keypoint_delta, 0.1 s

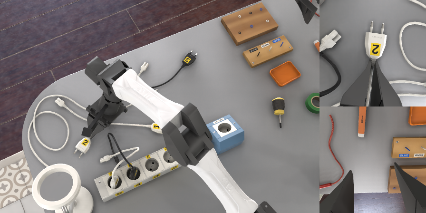R 516 961 754, -3 100 -1, -80 -3 -60, 75. L -166 1055 386, -32 90 -28, -81 -11 58, 8. Camera 1082, 3 91 41, 100 -3 0

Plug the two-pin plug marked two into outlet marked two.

R500500500 L501472501494496502483498513
